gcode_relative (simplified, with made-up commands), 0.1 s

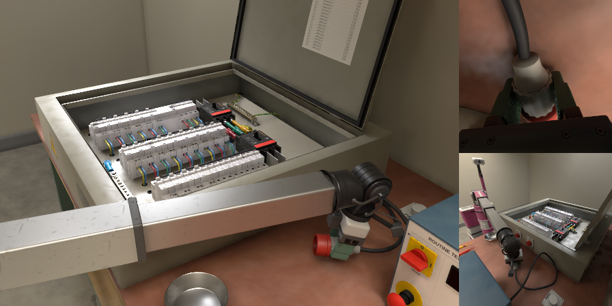R 1094 -268 -7, -19 13 -97, -55 -84 0, 42. Camera 474 -790 694, 45 73 -51, 85 -52 0

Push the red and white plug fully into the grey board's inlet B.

G91 G1 X-0.6 Y0.7 Z6.9 A-0.6 B0.2 C-3.5 S31.7
